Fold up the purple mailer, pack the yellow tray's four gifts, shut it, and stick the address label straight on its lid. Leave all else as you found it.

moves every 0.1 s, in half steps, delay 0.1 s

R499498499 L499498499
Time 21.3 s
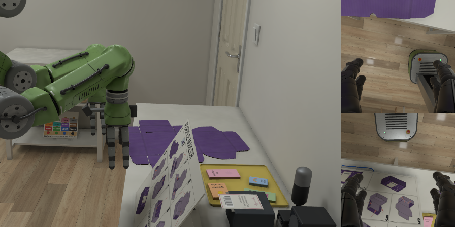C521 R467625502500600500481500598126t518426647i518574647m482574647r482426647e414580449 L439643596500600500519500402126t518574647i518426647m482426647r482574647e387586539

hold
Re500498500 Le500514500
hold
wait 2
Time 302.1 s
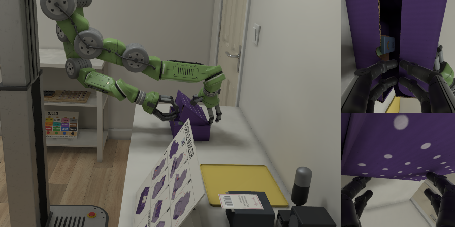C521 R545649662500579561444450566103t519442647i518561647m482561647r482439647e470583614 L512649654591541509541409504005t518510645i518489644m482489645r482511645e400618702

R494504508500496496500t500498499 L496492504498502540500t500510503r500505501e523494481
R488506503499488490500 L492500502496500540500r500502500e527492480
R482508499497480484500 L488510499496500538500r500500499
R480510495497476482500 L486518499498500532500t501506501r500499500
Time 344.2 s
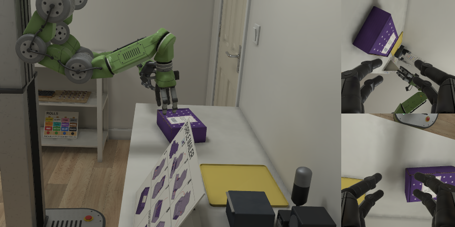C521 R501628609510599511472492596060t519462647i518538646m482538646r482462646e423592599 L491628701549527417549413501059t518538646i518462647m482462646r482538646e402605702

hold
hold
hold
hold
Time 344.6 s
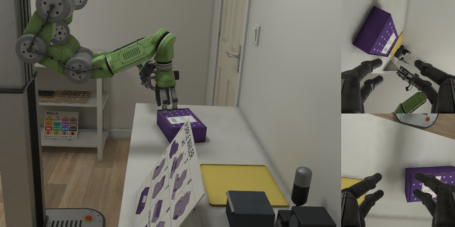C521 R501628609510599511472492596060t519462647i518538646m482538646r482462646e423592599 L491628701549527417549413501059t518538646i518462647m482462646r482538646e402605702

done
